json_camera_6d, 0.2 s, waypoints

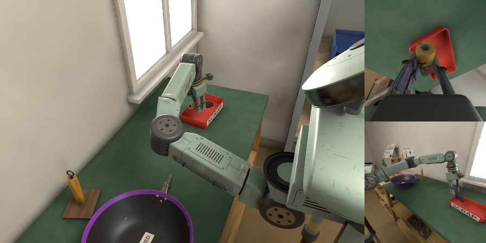R 71 -74 1262, 14 60 79, -54 -62 57, 30. Base. Camera 845, -4 -79 -62
{"arm": {"position": [0.071, -0.074, 1.262], "rotation": [-0.830, 0.505, -0.239, -0.541, -0.620, 0.568], "gripper": 0.030}, "base": [0.000, 0.000, 0.000]}

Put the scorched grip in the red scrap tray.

{"arm": {"position": [0.078, -0.092, 1.289], "rotation": [-0.669, 0.682, -0.297, -0.714, -0.477, 0.512], "gripper": 0.018}, "base": [0.000, 0.000, 0.000]}
